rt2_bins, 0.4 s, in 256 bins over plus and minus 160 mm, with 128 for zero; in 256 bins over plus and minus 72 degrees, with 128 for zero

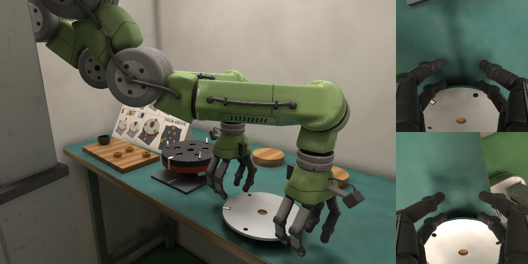R 189 -460 46, 0 0 -100, -89 46 0, 49, tips 18 -33 147, 18 33 146, -18 33 146, -18 -33 146. L 297 -253 45, 0 1 -100, 88 -47 -1, 49, tips 18 33 147, 18 -33 147, -18 -33 147, -18 33 147. Base. Camera -304 -528 406, 81 50 -30, 52 -85 -2

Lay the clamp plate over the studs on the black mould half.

0 129 128 123 128 128 128 154 128 128 128 128 128 128 128 128 128 128 128 128 128 128 123 128 128 128 155 128 128 128 128 128 128 128 128 128 128 128 128 128 128 128
